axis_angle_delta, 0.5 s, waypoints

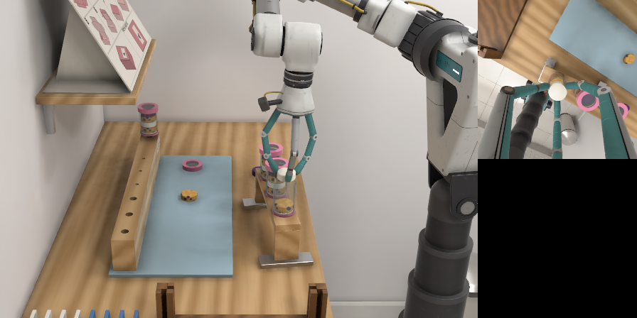R 377 -46 207, 6 -1 -100, -11 -99 0, 37, tips 0 -25 199, 22 12 199, -21 12 200. Base. Camera 685 1235 868, -14 -89 -43, -99 15 1

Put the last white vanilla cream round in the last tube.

position: 0.3 0.2 -0.9; gripper: 3.9; thumb: 0.0 -0.2 0.0; index: 0.1 0.1 0.0; middle: -0.1 0.1 0.0
base: 0.0 0.0 0.0
